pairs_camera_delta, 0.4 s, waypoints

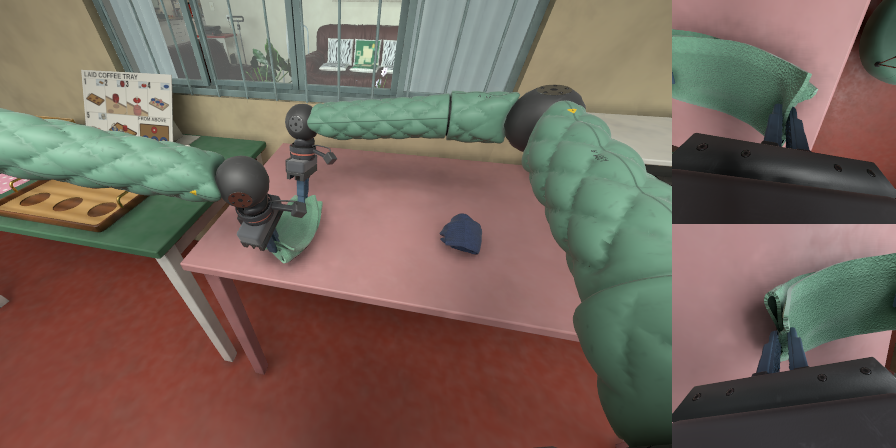R -96 -71 754, -6 89 46, -26 43 -86, 12. L -147 50 615, 6 58 81, -26 79 -55, 7. Base. Camera 494, 0 -75 -66

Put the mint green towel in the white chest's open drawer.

R: position x=+27 y=-50 z=-41 rotation rx=+4.7 ry=+8.0 rz=+4.9 grip=-6 | L: position x=-3 y=-56 z=-35 rotation rx=-4.5 ry=+6.0 rz=+7.6 grip=-2 | base forward=+0 left=+0 turn_left=+0.0
